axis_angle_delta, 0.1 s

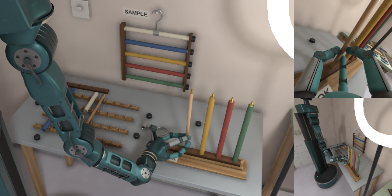R 553 43 816, 99 16 4, 16 -99 0, 17, tips 0 -17 156, 14 8 153, -15 8 153. Base. Camera 139 -746 1759, 23 73 -64, 96 -29 2

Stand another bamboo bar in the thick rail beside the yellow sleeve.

position: 0.0 0.0 -0.4; rotation: 0.16 0.98 -0.10 0.1; gripper: 1.9; thumb: 0.0 -0.1 -0.1; index: 0.1 0.0 0.0; middle: -0.2 0.1 -0.1
base: 0.0 0.0 0.0
